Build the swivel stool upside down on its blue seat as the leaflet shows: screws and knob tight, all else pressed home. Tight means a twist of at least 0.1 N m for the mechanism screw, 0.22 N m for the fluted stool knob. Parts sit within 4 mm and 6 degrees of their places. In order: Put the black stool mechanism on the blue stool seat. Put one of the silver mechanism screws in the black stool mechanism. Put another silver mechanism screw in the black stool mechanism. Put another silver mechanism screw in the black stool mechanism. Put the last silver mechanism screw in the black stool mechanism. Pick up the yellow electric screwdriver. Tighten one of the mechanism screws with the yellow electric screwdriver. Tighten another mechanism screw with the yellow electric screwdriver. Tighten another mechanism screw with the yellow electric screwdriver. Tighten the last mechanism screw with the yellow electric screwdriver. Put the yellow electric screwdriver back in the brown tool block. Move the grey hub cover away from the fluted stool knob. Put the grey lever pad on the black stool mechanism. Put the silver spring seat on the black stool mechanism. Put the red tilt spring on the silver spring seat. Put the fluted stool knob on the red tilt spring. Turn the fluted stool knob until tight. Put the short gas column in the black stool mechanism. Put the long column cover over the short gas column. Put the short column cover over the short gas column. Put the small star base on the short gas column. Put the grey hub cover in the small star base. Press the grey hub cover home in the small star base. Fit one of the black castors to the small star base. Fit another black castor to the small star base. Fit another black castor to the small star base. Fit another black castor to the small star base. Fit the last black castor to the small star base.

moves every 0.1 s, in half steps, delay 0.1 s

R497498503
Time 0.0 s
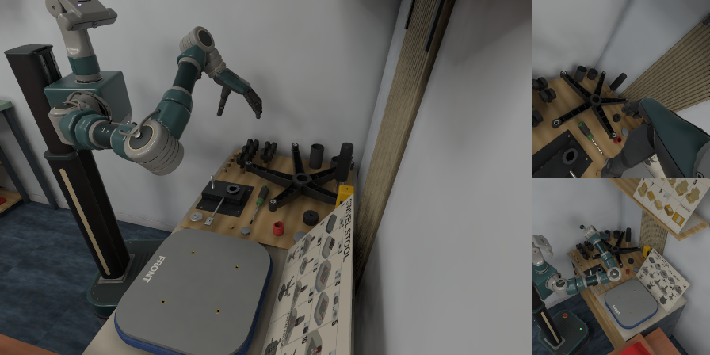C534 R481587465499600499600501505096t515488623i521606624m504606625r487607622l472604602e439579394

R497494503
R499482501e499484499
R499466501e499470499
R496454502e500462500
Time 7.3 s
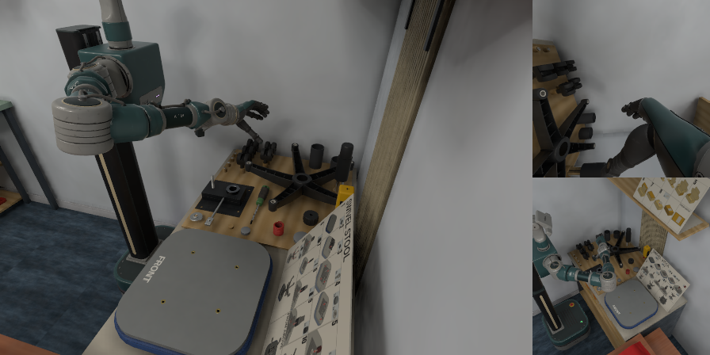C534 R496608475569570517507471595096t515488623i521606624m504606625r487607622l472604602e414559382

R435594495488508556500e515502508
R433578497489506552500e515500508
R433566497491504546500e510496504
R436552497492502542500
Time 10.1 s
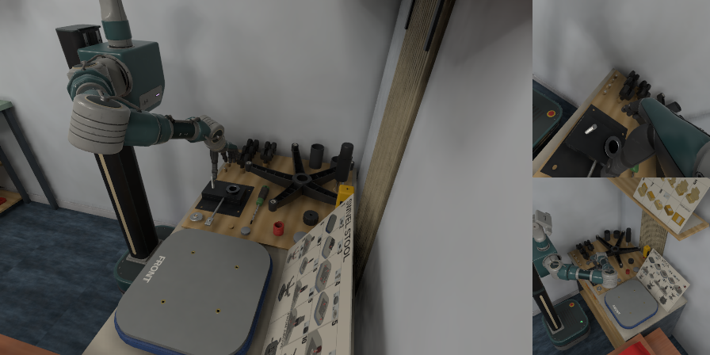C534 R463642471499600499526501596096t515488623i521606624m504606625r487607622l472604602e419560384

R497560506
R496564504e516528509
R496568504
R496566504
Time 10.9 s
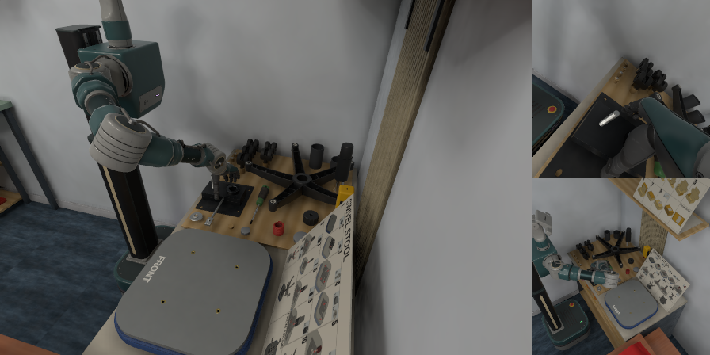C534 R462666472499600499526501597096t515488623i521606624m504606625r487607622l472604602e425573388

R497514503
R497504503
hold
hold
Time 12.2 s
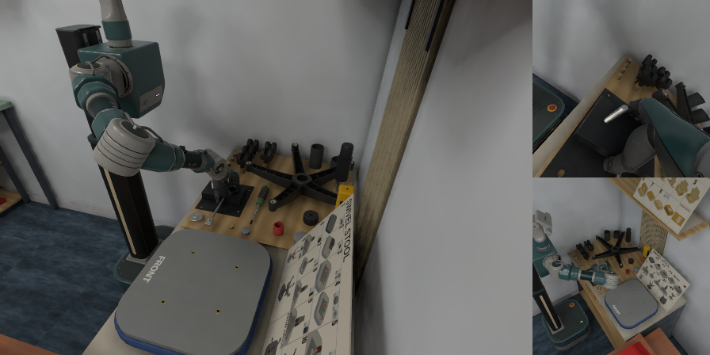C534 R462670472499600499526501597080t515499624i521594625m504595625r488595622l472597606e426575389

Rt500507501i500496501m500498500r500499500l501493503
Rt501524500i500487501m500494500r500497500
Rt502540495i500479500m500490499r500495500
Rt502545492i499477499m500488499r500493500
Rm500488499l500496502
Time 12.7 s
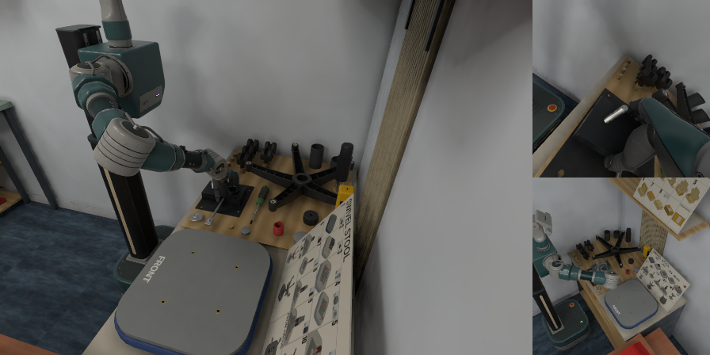C534 R462670472499600499526501597074t515504625i521592626m504593625r487593621l472593608e426575389

Ri499477499
R497500503501500499500m500487499l500495502
R499486501e499490499
R499462501r501493500l500498501
R500436492
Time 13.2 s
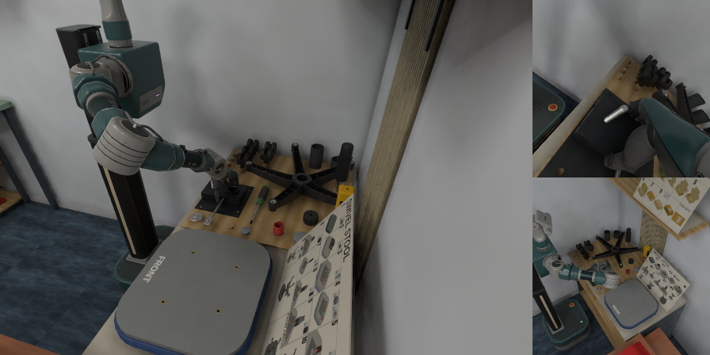C534 R462669471499600499525501597073t517504625i520592626m504592625r487592621l472592608e426575389

R498422472m501488499l501498501
R495426445
R496450424500500497500
R496474411
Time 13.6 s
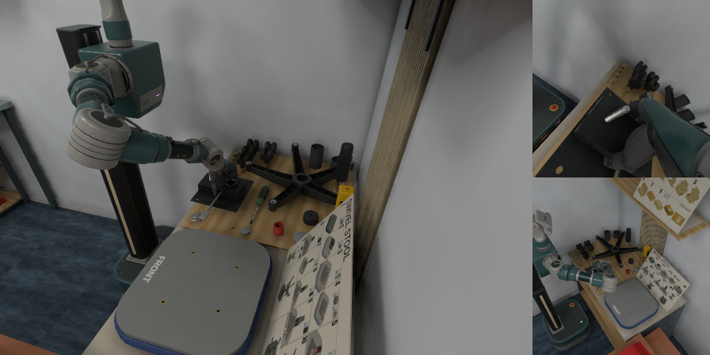C534 R462655463500600500526500597073t517504625i520592626m504593625r488592621l472591608e417568383

R496484408499500499500t499544492e423496472
R496484408e429492477
R496482408497500497500e430498483
R495484407t498544492e437502487
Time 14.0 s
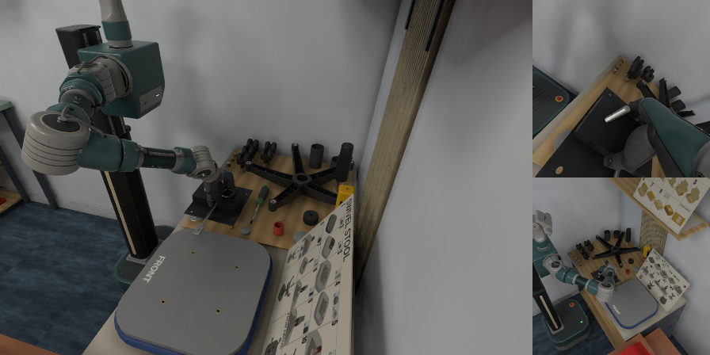C534 R461653443501600500526500597073t517504625i520592626m504592625r488592621l472591608e400567377

R495484407e444498490
R495484407499500499500e452502494
R496482408e456500495
R495484407499500499500e464500498
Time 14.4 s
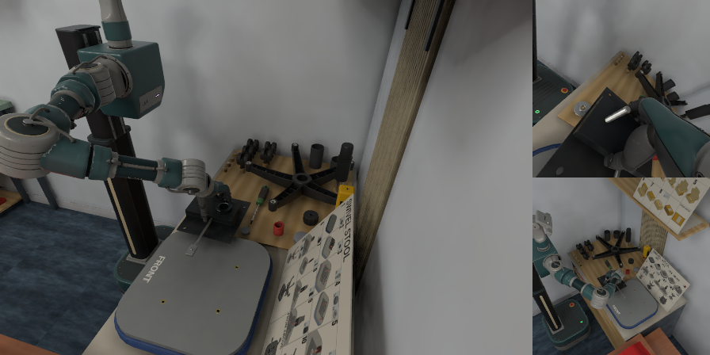C534 R460650422503600499526500597073t516504625i520592626m504593625r488592621l472591608e388567375

R495484407499500499500e470496497
R496482408498502496500e477496498
R496482408t498544491i501477499r500493501
R495482407
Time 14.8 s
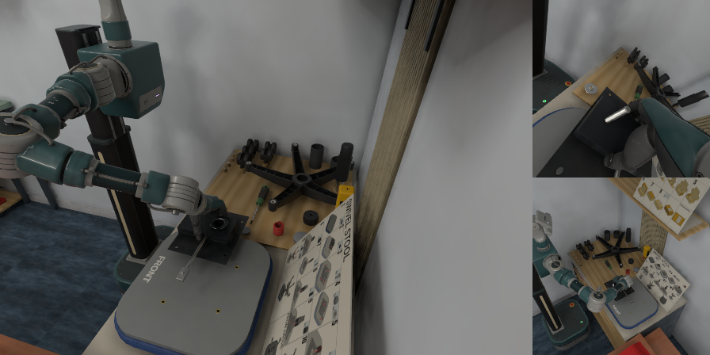C534 R460648402504600499526500596073t516504625i520592626m504593625r488592621l472591608e381566374

R495482407499500499500
R495484410497500497500t498544492r500494500
R495484410
R497496422
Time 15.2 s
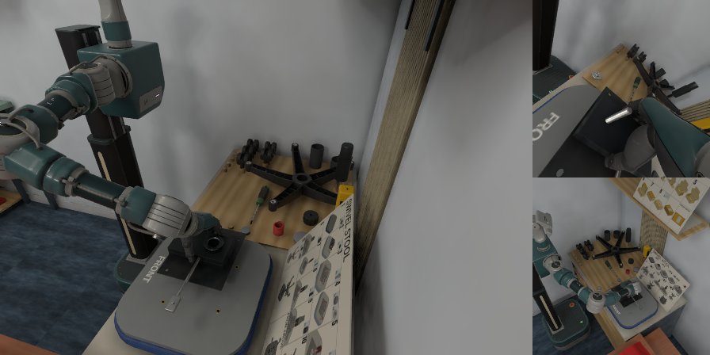C534 R459646384505600499526500596074t515504625i521592626m504593625r488593622l472592608e379567374

R498520445499500499500e528504501
R497536470
R497534489
R497522500
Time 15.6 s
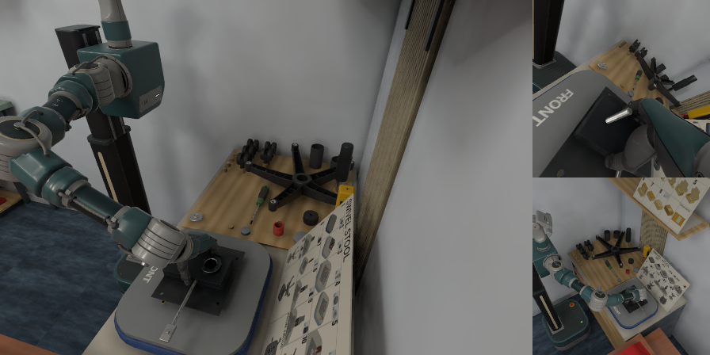C534 R458652370506600498526500596074t514504625i521592626m504593625r488593622l472592608e384568374

hold
hold
hold
R497492503499500499500t501544492l500498501
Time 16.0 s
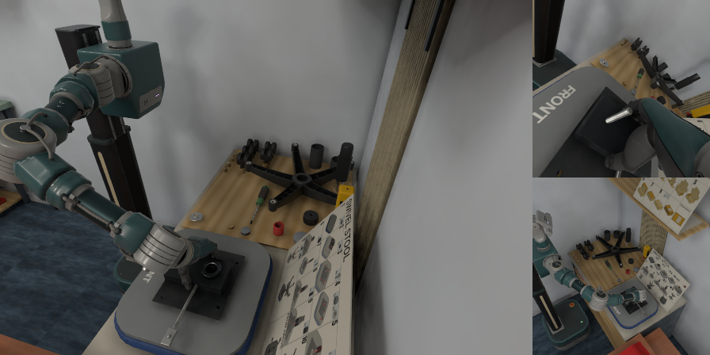C534 R458655370506600498526500596074t514504625i521592625m504593625r488593622l472592608e385569374

hold
Ri499477499l500501500
Rl500499500
hold
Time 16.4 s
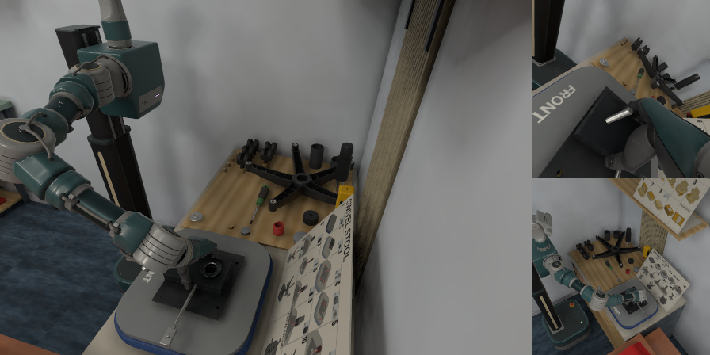C534 R458655370506600498526501596074t515504625i521592625m504593625r488593622l472592608e385569374

hold
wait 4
R499498504499500499500
R499504504497498497500
R497506503
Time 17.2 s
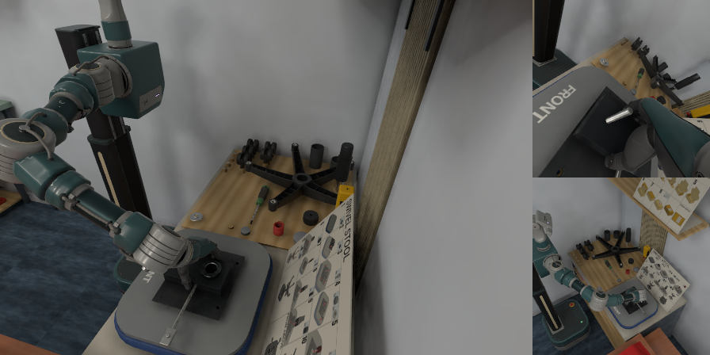C534 R458655370506600498526501596074t515504625i521592625m504593625r487593622l472592608e385569374

R497506503r501494500l499500500
R497504503500500497500
R499504504
R497500503499500499500
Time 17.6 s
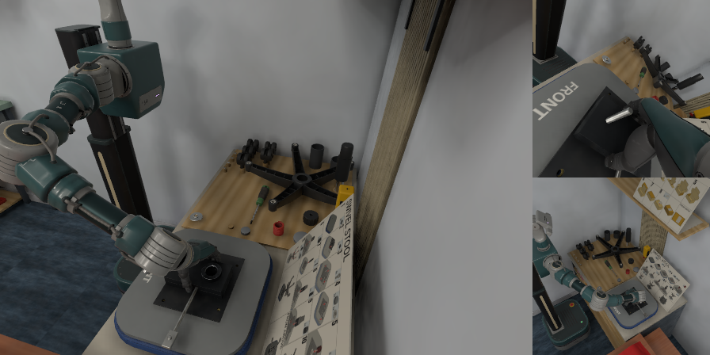C534 R458658370507600497525501597074t515504625i521592625m504593625r488593622l472592608e386570375

hold
R499496501
hold
hold
R499494501
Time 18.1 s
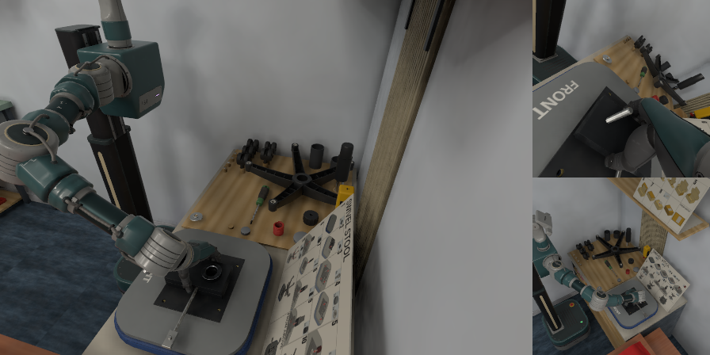C534 R458658370508600496525502597074t515504625i521592625m504593625r488593622l471592608e386571375

hold
Rt502543492l501500500
R497496500
hold
Rl500496501
hold
hold
Rr500493500l501499501
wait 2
R497492503i500476499l500496501
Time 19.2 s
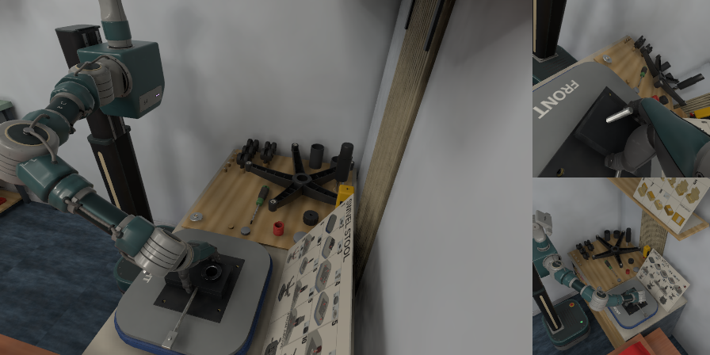C534 R458658370508600496525502597073t515504625i521592625m504593625r488593622l472592608e386571375

Rl500498501
Rl500497501
hold
hold
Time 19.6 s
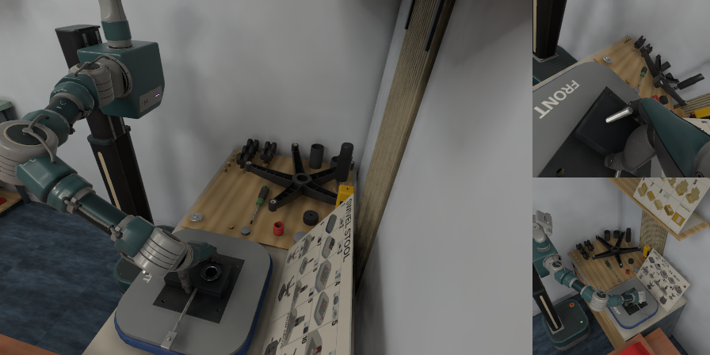C534 R458658370508600496525502597074t515504625i521592625m504593625r488593622l472592608e386571375

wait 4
R497498503t500523499i500488501m500494500r500497500l500499500
Rt499500500i500499500m500499500r500500501l500501500
Rt500499500i500501500m500501500r500501500
Rt500499500i500502500m500502500r500502500l500499500
Rt500499500i500502500m500503500r500503500l500502499
Rt500499500i500503500m500503500r500503500l500503499
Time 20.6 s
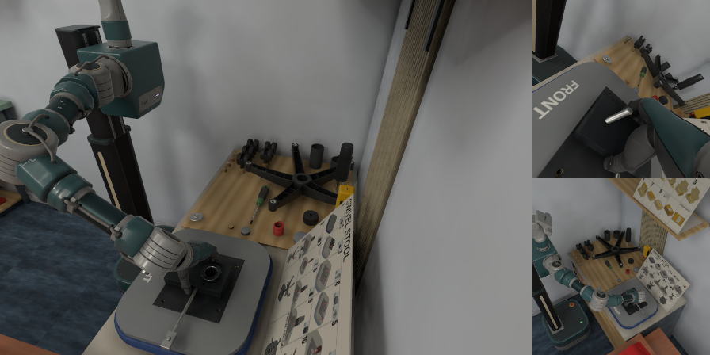C534 R458658370508600496525502597079t515501625i521595625m504595625r488594622l473591608e386571375

Rt500491500i500507500m500508500r500508500l500509496
Rt500492500i500506500m500506500r500506500
Rt500495500i500502500m500502500r500503500
hold
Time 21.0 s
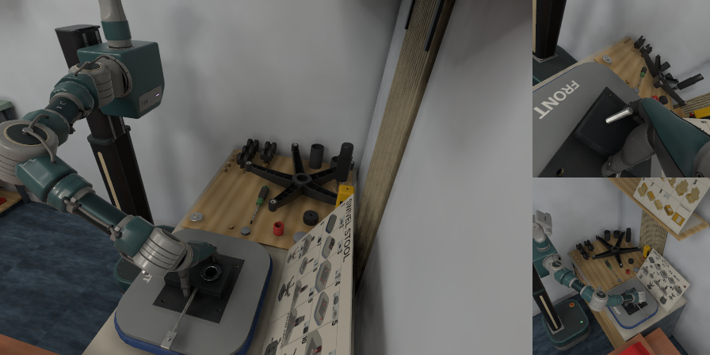C534 R458658370508600496525501597093t515493625i521601625m504601626r488602622l473598606e386571375

R500488503t500501500
R500472503
R500456503
R497450503l499502499
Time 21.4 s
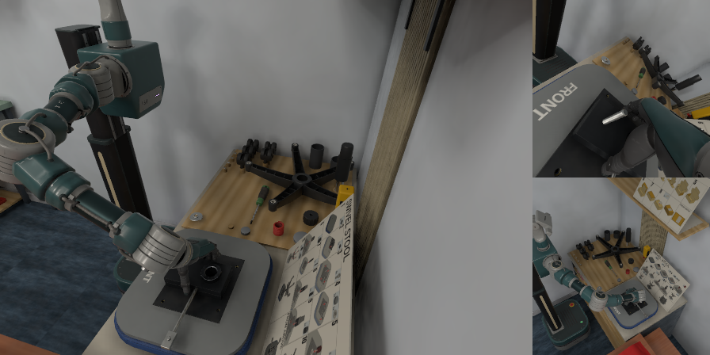C534 R458655370508600496525502597092t515493624i521600626m504601626r488601622l473598605e385570374

R497460503
R499480501
R500494503
hold
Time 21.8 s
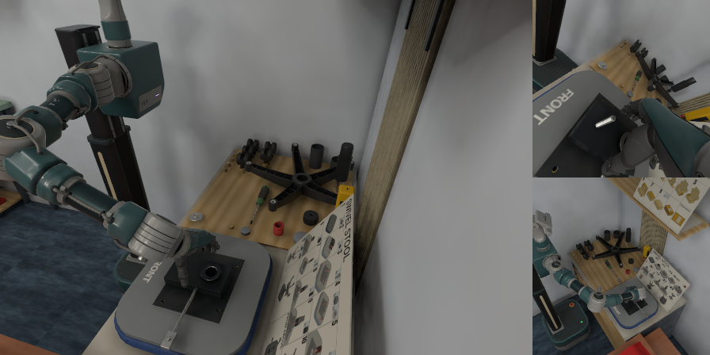C534 R458648370508600496525502597092t515493624i521600626m504601626r488601622l473598606e382568374

hold
Rm500499500
Rt500499500i498502500m500486499r500491500l499501500
Rt500497499i496504499m500458484r500467494l501482504
Rt500496499i495504499m501448460r502443468l505452494
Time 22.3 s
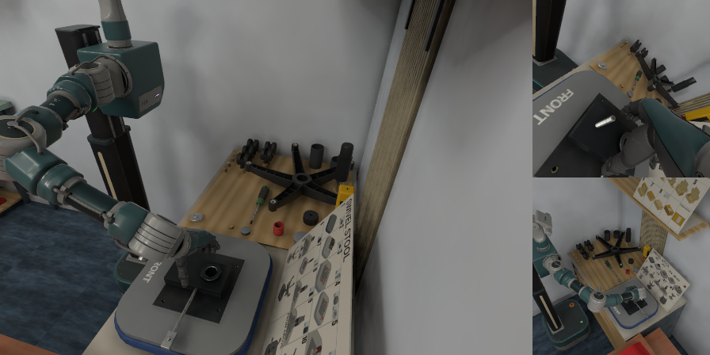C534 R458648370508600496525502597091t515493624i521601625m504597625r488599622l473598606e382568374

Rt500496499i496503499m502463454r502451451l507442468
Rm502486467r502476457l504464454
Rm501497486r501496478l501489464
Rl500501483
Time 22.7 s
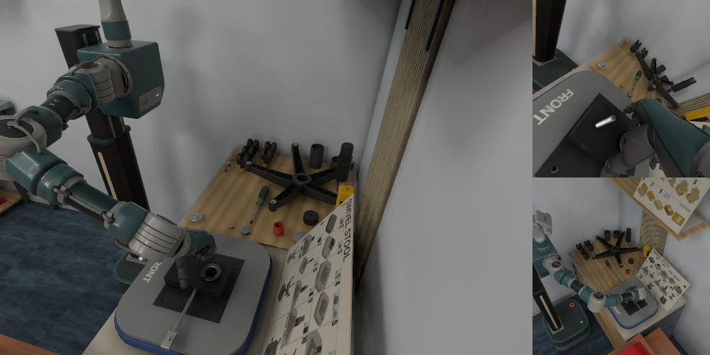C534 R458648370508600496525502597071t515488623i516605624m506544577r490540573l478538570e382568374

Rr500500498l501500497
R502498515t500505501i500489502r500500496l501501497
R509500538t500510501i500484500
R515502564t500512501i500484497
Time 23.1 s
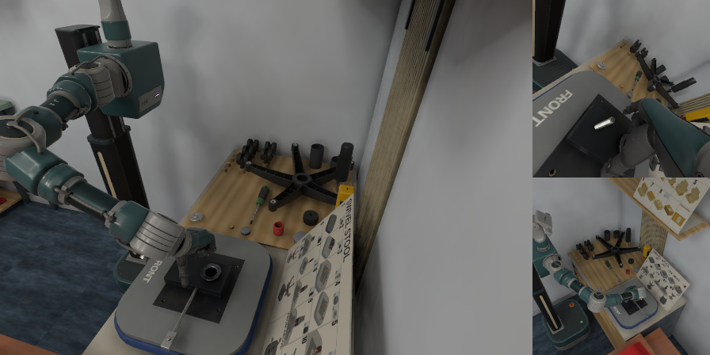C534 R459648372508600496525501597065t515491624i516599625m506544575r490540568l479539561e382568374

R516504587500502497500t500511499i500488489
R514502601t500510494i500488484e493494499
R509502607498500496500t500512486i501490487e497496500
R506502607500500494500t500511484i501490493e499494499
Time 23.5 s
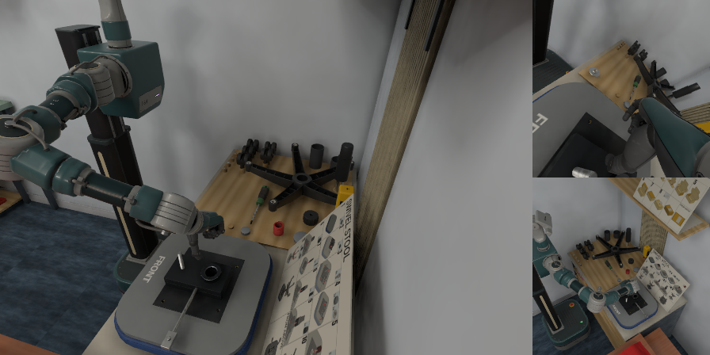C534 R462649390509599496526502597039t515507621i516579611m506544575r490540566l479539560e381568374

R502504609501500496500t500510488i501491498
R499502609500500497500t501511494i501489500
R498502611500500497500t501510498i501488500
R501502610501500496500t502511499i501495500
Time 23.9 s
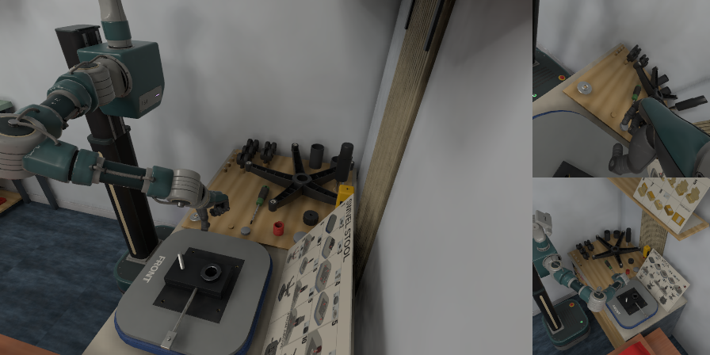C534 R463650413512599495526502597019t516521607i517566608m506543575r490540566l479539560e382567374

R501502610501500496500i501495500
R498504611498500496500t501506500e548496506
R498502611498500496500t500506500i500497500e559494509
R501500610t500501499i501494498m500500499r500500499l500500499e566498513
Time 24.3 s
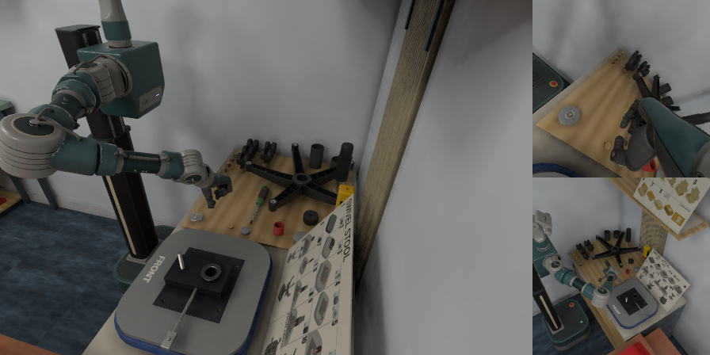C534 R463651436515599494526502597006t518531606i518560608m506543574r490540566l479539560e390567375

R499502609501500496500t500498500i500499500m500500499l500499500e570500517
R499504609t500502500m499500500
R498504611500500497500t501506498i501496498m500500499r500500499l500500499
R498504611500500497500t500501500i500501500m500500501r500500501l500501500
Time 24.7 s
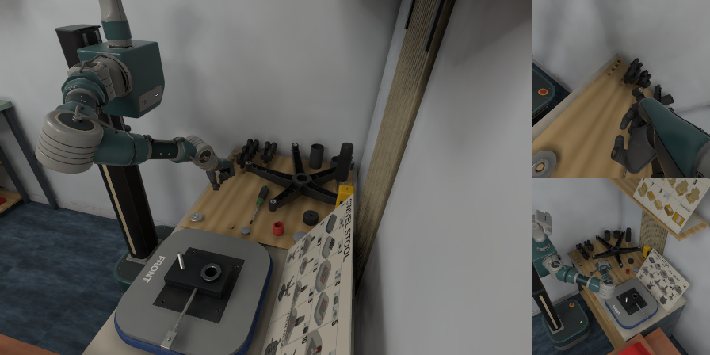C534 R464652459517598495526501597003t518533606i519558608m506543574r490540566l479539559e406567379

R498502611500500494500t499500501r500500501l500500501
R499502609t499499501m500500501
R499502609500502497500
R499504609500502497500
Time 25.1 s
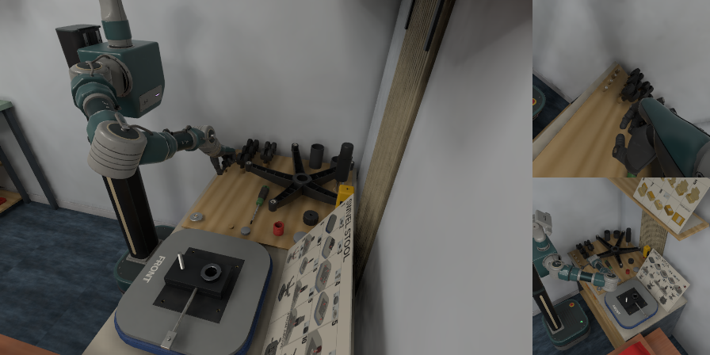C534 R464652482519598494526501597001t517534606i519559607m506543574r490540566l478539560e423576387

R496508609500500494500
R489512608e562556577
R480518603498500496500e554556581
R479532586e535560572
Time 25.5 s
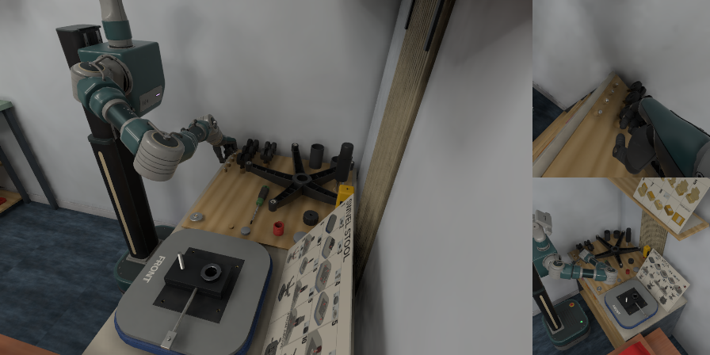C534 R463654503521598494526500597001t517535606i519559608m506543574r490540567l478539560e438588402

R483550558500500497500e511560550
R489558530e496548529
R495552512e489534512
R497536503e489522503
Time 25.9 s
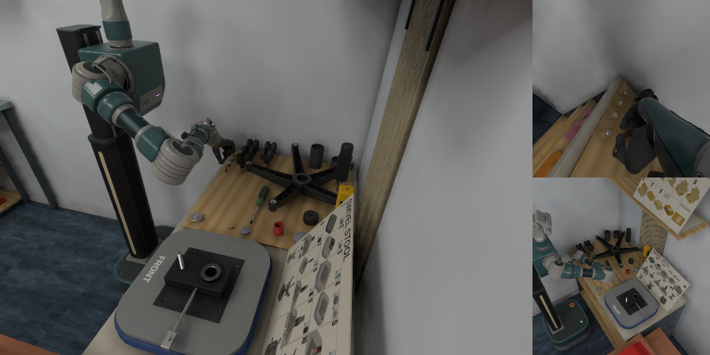C534 R460664516523597493526501597001t517535606i519559608m506543574r490540567l478539560e442600414

Re493510499
hold
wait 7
R500502503
hold
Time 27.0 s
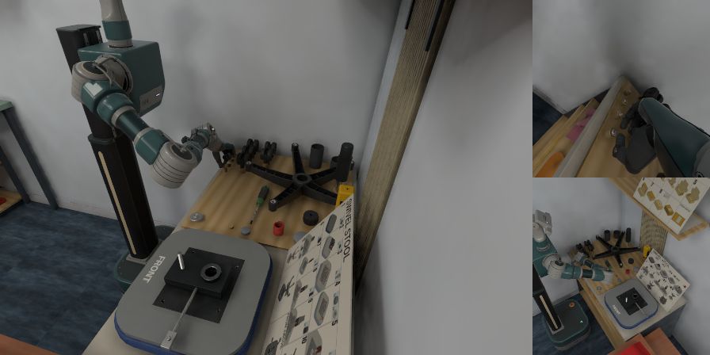C534 R460668516523597494526500597001t517535606i519559608m506543574r490540567l478539560e441603415

hold
hold
R499502501
R500506503
R500510503501500499500
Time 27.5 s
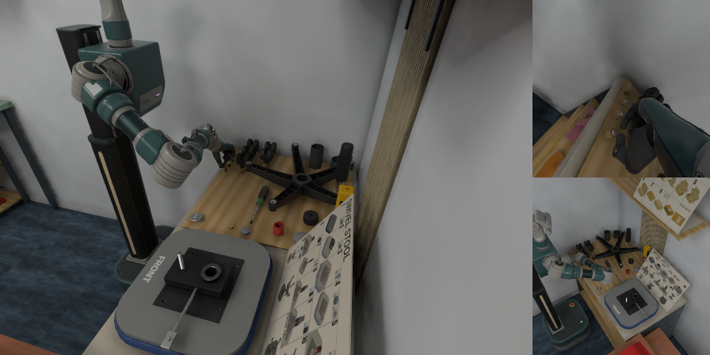C534 R460668516523597494526500597001t517535606i519559608m506543574r490540567l478539560e441603415

R499512504
R500510503
R500508503
R500508503
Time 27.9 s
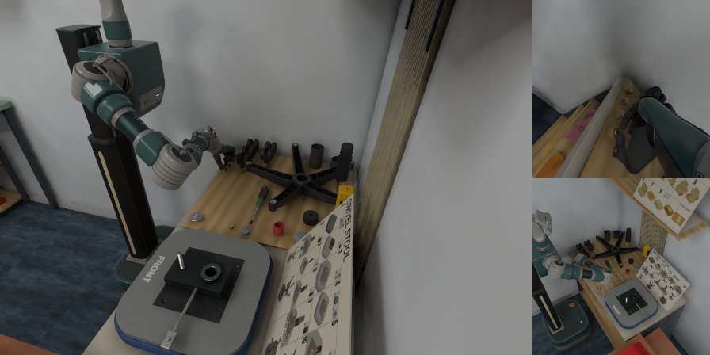C534 R461670516523597494526500597001t517535606i519559608m506543574r490540567l478539560e440605415

R497508503
hold
R499504501
hold
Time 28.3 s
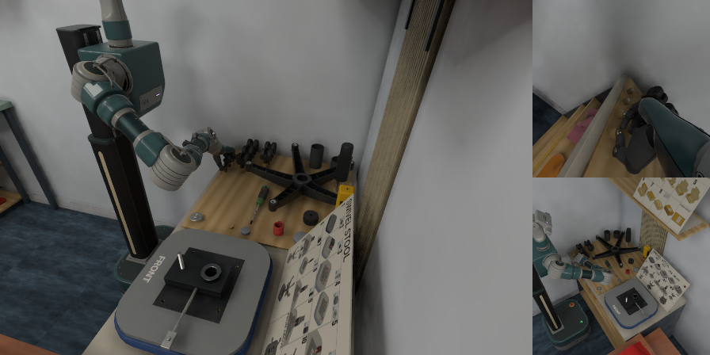C534 R460672517523597494526500597001t517535606i519559608m506543574r490540567l478539560e439606415

hold
R500502503
R500504503
R499504501
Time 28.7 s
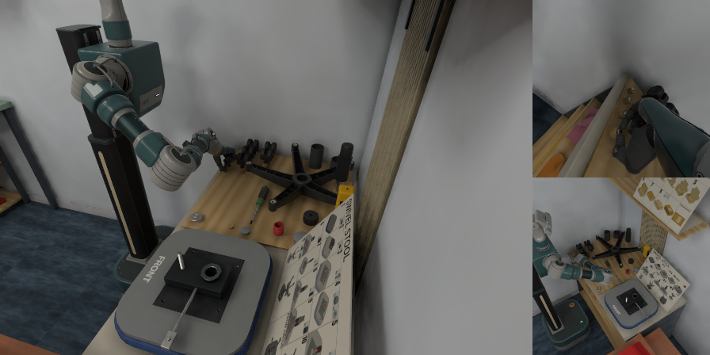C534 R461672517523597494526499597001t517535606i519559607m506543574r490540567l478539560e439606416

R499500501i499501501
hold
hold
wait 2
Rt501500501
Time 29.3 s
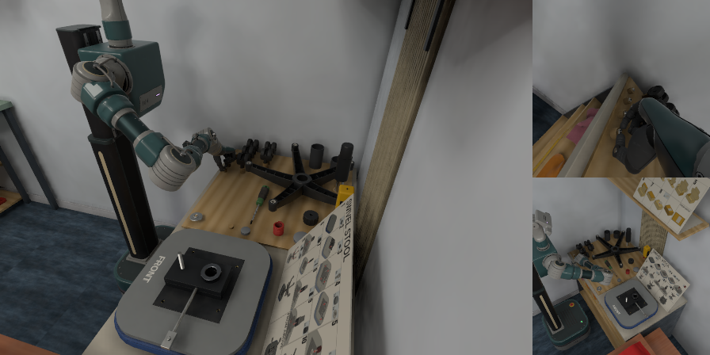C534 R461672517523597494526500597002t517535606i518560608m506543574r490540567l478539560e439606416

hold
hold
R499500501
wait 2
R499500501t500503500i501496499
Rt500504500i501494500
Rt500501500i500499499
Rt500501499i500497498m500500499r500500499l501500499
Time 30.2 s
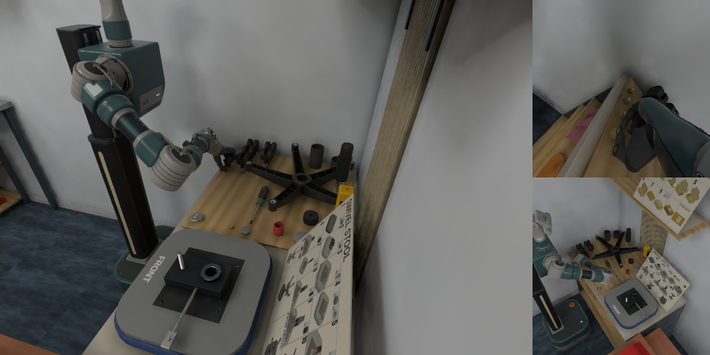C534 R461672517523597494526499597001t518536607i518559609m506543574r490540567l478539560e439606416

Rt501503497i501496496m500500497r500500497l501500497
hold
Ri501495497m500500497r500500497l501500497
Rt500503499m500500497r500500497l501500497
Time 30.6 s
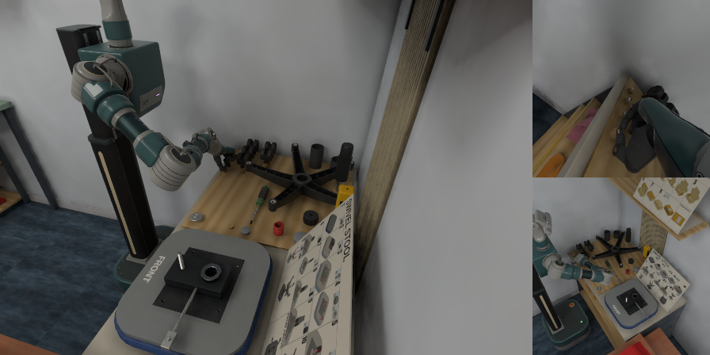C534 R461672517523597494526500597000t518536606i518559608m506543572r490540564l479539558e439606416

Rm500500497r500500497
Rm500500497r500500497l500500498
Rm500500497r500501497l500501498
Rm500500497
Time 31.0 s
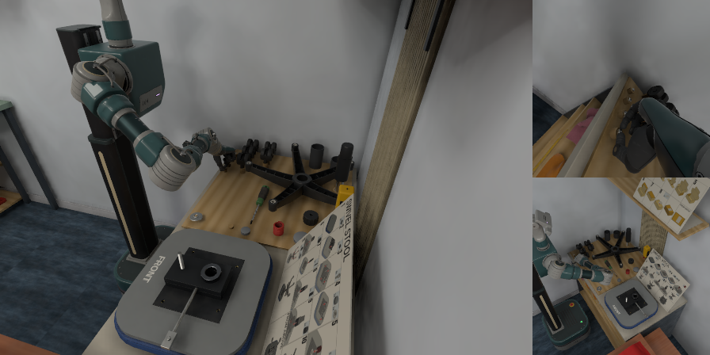C534 R461672517523597494526500597000t517536606i518559608m506543568r490539561l479539555e439606416

Rl500501499
Rt501502499m500501498r500501499l500501499
Rl500501499
Rr499501499
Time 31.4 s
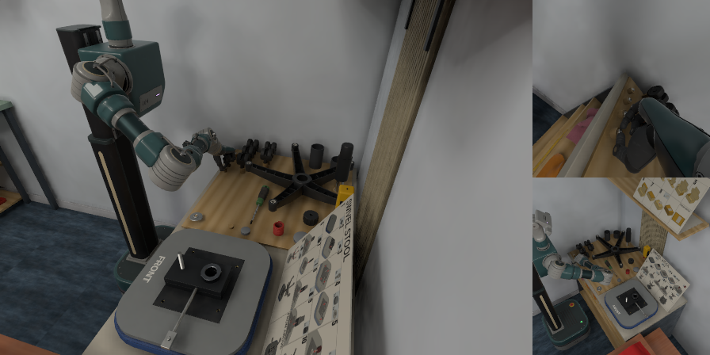C534 R461672517523597494526500597000t517536606i518559608m506544566r490540559l479540553e439606416

Rr499501499
Rr500501499
R499498501
hold
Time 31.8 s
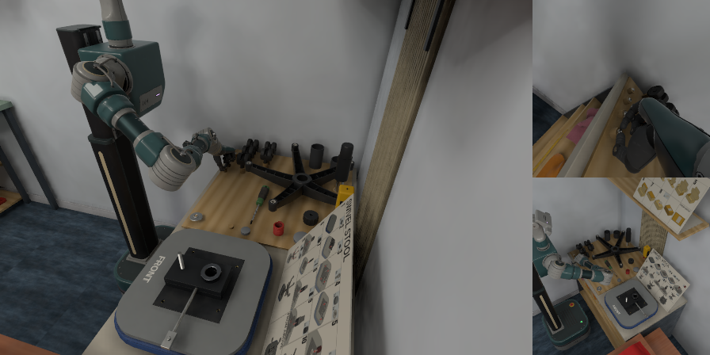C534 R461672517523597494526500597001t518536605i518559608m506545565r490542557l479541552e439606416

Rt500502500
Rt500503499i500498499
hold
hold
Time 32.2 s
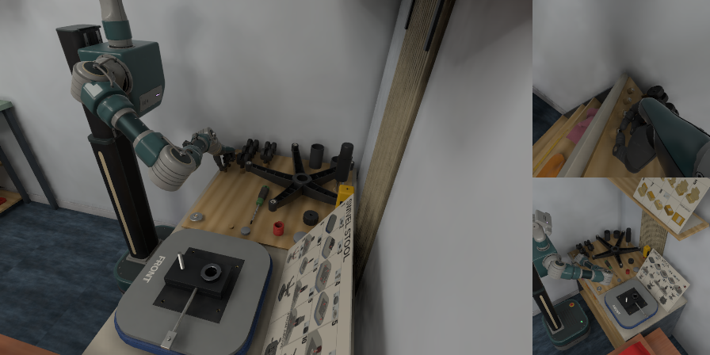C534 R461672516523597494526500597000t518536606i519557607m506544564r490542557l479541552e439606415

Ri500497499
R499500501
hold
hold
